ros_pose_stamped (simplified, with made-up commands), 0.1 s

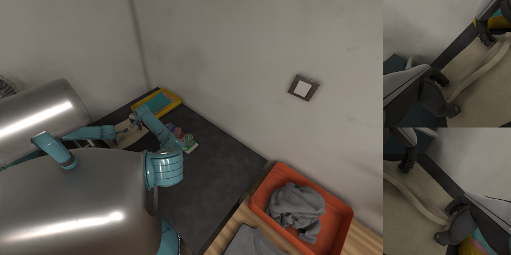R 603 -41 15, 1 0 -100, 80 59 1, 60, tips 15 11 124, 21 86 126, 4 87 125. L 500 98 15, 2 1 -100, -82 -58 -2, 61, tips 15 -12 124, 21 -87 125, 4 -88 125. Base. Camera -204 -274 903, 64 -10 -76, -15 -99 1
right_pose: {position: {x: 0.6029, y: -0.0410, z: 0.0148}, orientation: {x: 0.451, y: 0.893, z: 0.002, w: 0.003}}
right_gripper: {position: 0.0604}
right_thumb: {thumb_x: 0.0147, thumb_y: 0.0110, thumb_z: 0.1242}
right_index: {index_x: 0.0211, index_y: 0.0863, index_z: 0.1255}
right_middle: {middle_x: 0.0040, middle_y: 0.0866, middle_z: 0.1251}
left_pose: {position: {x: 0.4996, y: 0.0978, z: 0.0151}, orientation: {x: -0.889, y: 0.459, z: -0.006, w: 0.007}}
left_gripper: {position: 0.0611}
left_thumb: {thumb_x: 0.0150, thumb_y: -0.0117, thumb_z: 0.1242}
left_index: {index_x: 0.0212, index_y: -0.0871, index_z: 0.1251}
left_middle: {middle_x: 0.0043, middle_y: -0.0885, middle_z: 0.1255}
base: {forward: 0.0000, left: 0.0000, turn_left: 0.000}

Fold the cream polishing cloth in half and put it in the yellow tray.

right_pose: {position: {x: 0.5999, y: -0.0440, z: 0.0098}, orientation: {x: 0.450, y: 0.893, z: 0.000, w: 0.000}}
right_gripper: {position: 0.0752}
right_thumb: {thumb_x: 0.0157, thumb_y: 0.0010, thumb_z: 0.1242}
right_index: {index_x: 0.0211, index_y: 0.0903, index_z: 0.1255}
right_middle: {middle_x: 0.0041, middle_y: 0.0946, middle_z: 0.1251}
left_pose: {position: {x: 0.4964, y: 0.0960, z: 0.0109}, orientation: {x: -0.888, y: 0.459, z: -0.005, w: 0.008}}
left_gripper: {position: 0.0742}
left_thumb: {thumb_x: 0.0160, thumb_y: 0.0003, thumb_z: 0.1242}
left_index: {index_x: 0.0212, index_y: -0.0901, index_z: 0.1251}
left_middle: {middle_x: 0.0043, middle_y: -0.0905, middle_z: 0.1255}
